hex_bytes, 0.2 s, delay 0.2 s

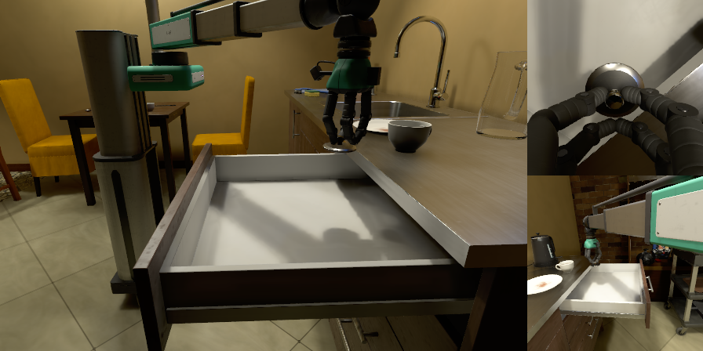R 164 142 600, 0 100 0, 68 0 74, 12, tips 18 -14 146, 18 14 146, -18 5 143, -18 -5 143. Camera 332, 0 35 94, 100 1 0

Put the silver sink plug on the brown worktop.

5B98087FF7EF7F266FFFF800800800800800800800800800800800800
